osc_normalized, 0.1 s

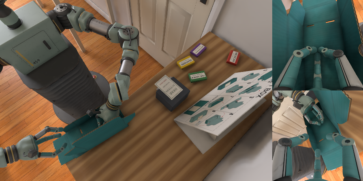R 526 -140 115, 12 82 -56, 32 -56 -76, 56, tips 0 -36 146, 31 18 146, -31 18 147. L 577 12 21, 3 -61 -79, -98 -17 10, 6, tips 0 11 146, 10 -6 146, -9 -6 146. Base. Camera 854 57 804, -37 23 -90, 65 76 -7

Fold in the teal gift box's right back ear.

[0.075, -0.025, -0.033, 0.012, 0.053, -0.041, 0.21, 0.000, 0.000, 0.000, 0.000, 0.000, 0.000, 0.000, 0.000, 0.000, -0.002, 0.003, -0.027, 0.000, 0.000, 0.000, 0.91, 0.000, 0.000, 0.000, 0.000, 0.000, 0.000, 0.000, 0.000, 0.000, 0.000, 0.000, 0.000]
